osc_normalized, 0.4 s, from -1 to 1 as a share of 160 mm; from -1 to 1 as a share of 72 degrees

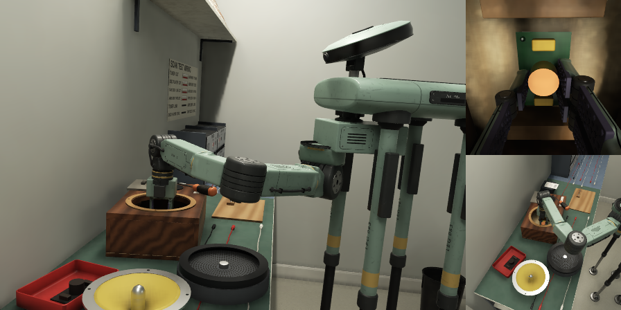R 691 -60 52, 1 -1 -100, -99 11 -1, 30. Base. Camera 618 1108 462, -11 -98 -15, -99 10 7

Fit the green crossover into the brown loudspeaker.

[0.000, 0.000, -0.050, 0.000, 0.000, 0.000, 0.64, 0.000, 0.000, 0.000]
